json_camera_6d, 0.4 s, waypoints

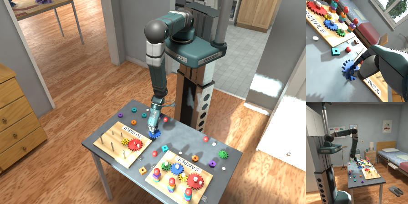R 9 166 1223, 2 74 67, -45 61 -66, 8, tips 15 29 124, 16 60 125, 7 43 66. Base. Camera 1020, -2 -74 -67
{"arm": {"position": [0.009, 0.166, 1.223], "rotation": [0.894, 0.284, -0.345, -0.447, 0.607, -0.658], "gripper": 0.008, "thumb": [0.015, 0.029, 0.124], "index": [0.016, 0.060, 0.125], "middle": [0.007, 0.043, 0.066]}, "base": [0.000, 0.000, 0.000]}

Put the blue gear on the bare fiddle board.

{"arm": {"position": [-0.101, 0.154, 1.225], "rotation": [0.779, 0.412, -0.473, -0.627, 0.531, -0.570], "gripper": 0.000, "thumb": [0.016, 0.041, 0.121], "index": [0.018, 0.048, 0.121], "middle": [0.007, 0.044, 0.063]}, "base": [0.000, 0.000, 0.001]}
